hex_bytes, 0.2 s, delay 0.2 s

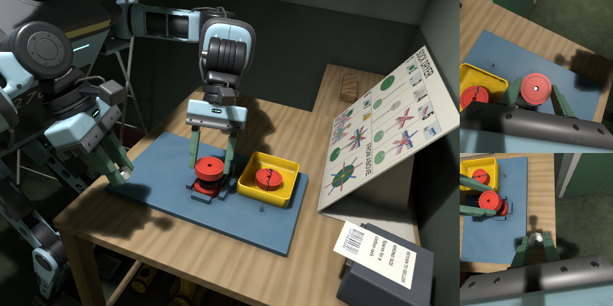R -145 355 408, 45 89 -5, -15 1 -99, 26. L 0 400 500, -7 87 -49, -99 0 14, 57. Camera 1317, 6 59 80, 100 -10 0

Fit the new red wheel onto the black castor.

800800800800800800FFF7E7806830800800800931
